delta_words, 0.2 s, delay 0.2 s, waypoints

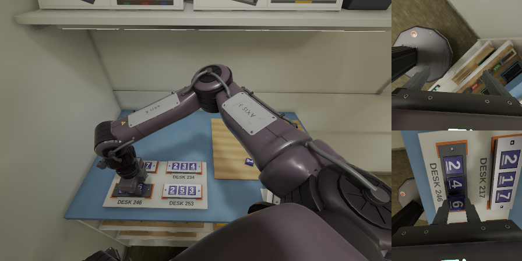R -214 585 263, 0 100 0, 2 0 100, 32. L -206 611 4, -12 99 0, -62 -7 78, 110. Base. Head -34 46. Camera 641, 0 72 69, 100 0 0

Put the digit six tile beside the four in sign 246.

R down 10 close 32 L right 0 tipaway 0 B500500500 E502500
